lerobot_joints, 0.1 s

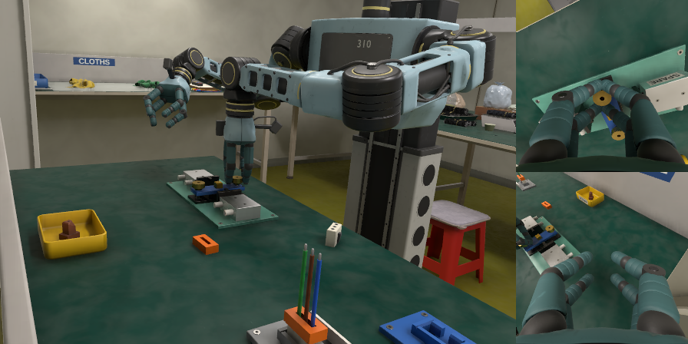R joints -42 46 50 130 94 -63 56, 406 -351 141, 65 48 -59, 59 -81 0, 24, tips 19 -20 131, 19 20 131, -19 21 131, -19 -20 131. L joints 75 3 -86 94 -105 94 150, 363 -81 49, 0 1 -100, 50 86 0, 0, tips 19 5 131, 19 -6 131, -19 -5 130, -19 6 130. Torso joints 638. Base. Camera 934 649 319, -63 -73 -27, -77 64 6
{"right_j1.pos": -41.7, "right_j2.pos": 46.5, "right_j3.pos": 50.1, "right_j4.pos": 130.5, "right_j5.pos": 93.8, "right_j6.pos": -63.0, "right_j7.pos": 55.6, "right_grip.pos": 22, "right_thumb_x.pos": 18.6, "right_thumb_y.pos": -20.0, "right_thumb_z.pos": 131.4, "right_index_x.pos": 18.6, "right_index_y.pos": 20.4, "right_index_z.pos": 131.4, "right_middle_x.pos": -18.6, "right_middle_y.pos": 20.6, "right_middle_z.pos": 131.2, "right_ring_x.pos": -18.6, "right_ring_y.pos": -20.4, "right_ring_z.pos": 131.2, "left_j1.pos": 75.0, "left_j2.pos": 3.2, "left_j3.pos": -86.3, "left_j4.pos": 94.4, "left_j5.pos": -104.5, "left_j6.pos": 94.1, "left_j7.pos": 150.1, "left_grip.pos": 0, "left_thumb_x.pos": 18.8, "left_thumb_y.pos": 5.0, "left_thumb_z.pos": 130.6, "left_index_x.pos": 18.6, "left_index_y.pos": -5.7, "left_index_z.pos": 130.8, "left_middle_x.pos": -18.6, "left_middle_y.pos": -5.4, "left_middle_z.pos": 130.2, "left_ring_x.pos": -18.6, "left_ring_y.pos": 5.6, "left_ring_z.pos": 130.4, "t1.pos": 638.4, "forward.pos": 0.0, "left.pos": 0.0, "turn_left.pos": 0.0}

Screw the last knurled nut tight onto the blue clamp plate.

{"right_j1.pos": -41.7, "right_j2.pos": 46.5, "right_j3.pos": 50.0, "right_j4.pos": 130.4, "right_j5.pos": 93.8, "right_j6.pos": -63.0, "right_j7.pos": 55.6, "right_grip.pos": 22, "right_thumb_x.pos": 18.6, "right_thumb_y.pos": -20.2, "right_thumb_z.pos": 131.4, "right_index_x.pos": 18.6, "right_index_y.pos": 20.1, "right_index_z.pos": 131.5, "right_middle_x.pos": -18.6, "right_middle_y.pos": 20.7, "right_middle_z.pos": 131.5, "right_ring_x.pos": -18.6, "right_ring_y.pos": -20.6, "right_ring_z.pos": 131.6, "left_j1.pos": 77.5, "left_j2.pos": 3.3, "left_j3.pos": -88.5, "left_j4.pos": 94.6, "left_j5.pos": -102.5, "left_j6.pos": 91.8, "left_j7.pos": 113.8, "left_grip.pos": 0, "left_thumb_x.pos": 18.4, "left_thumb_y.pos": -6.1, "left_thumb_z.pos": 125.1, "left_index_x.pos": 18.6, "left_index_y.pos": 13.3, "left_index_z.pos": 120.3, "left_middle_x.pos": -18.6, "left_middle_y.pos": 11.5, "left_middle_z.pos": 120.7, "left_ring_x.pos": -18.6, "left_ring_y.pos": -12.4, "left_ring_z.pos": 120.9, "t1.pos": 638.5, "forward.pos": 0.1, "left.pos": 0.1, "turn_left.pos": 0.0}
